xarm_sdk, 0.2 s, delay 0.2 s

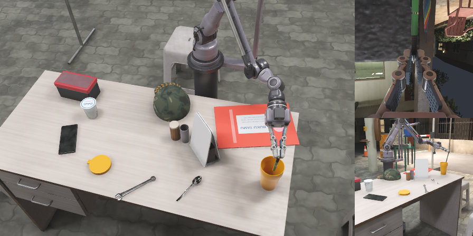R 525 377 257, 91 20 -37, -21 98 0, 8. Camera 1238 332 1228, -61 -25 -76, -29 95 -7
arm.set_servo_cartesian([525.5, 377.4, 257.1, 179.6, 68.5, -168.3])
arm.set_gripper_position(63)

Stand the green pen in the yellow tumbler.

arm.set_servo_cartesian([512.0, 374.5, 185.0, 179.6, 68.2, -168.3])
arm.set_gripper_position(0)
